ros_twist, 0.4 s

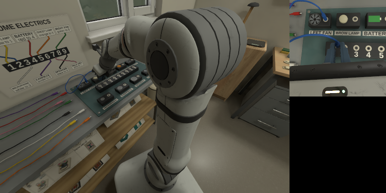R 558 133 891, 49 35 -80, 53 -85 -5, 11. Base. Camera -3 116 1245, 63 -29 -71, -42 -91 0

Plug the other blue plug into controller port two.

twist: {linear: {x: 0.011, y: -0.029, z: -0.058}, angular: {x: -0.03, y: -0.13, z: 0.10}}
gripper: {position: 0.000}
cmd_vel: {linear: {x: 0.000, y: 0.000}, angular: {z: 0.000}}
